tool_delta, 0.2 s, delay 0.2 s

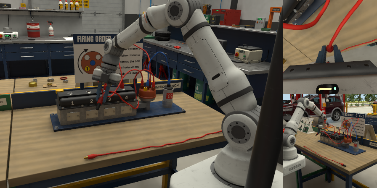R -158 379 1030, -22 95 -20, 97 20 -10, 20. Base. Camera 559, 1 32 95, 100 -4 0

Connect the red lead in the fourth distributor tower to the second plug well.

R521474465496528478480
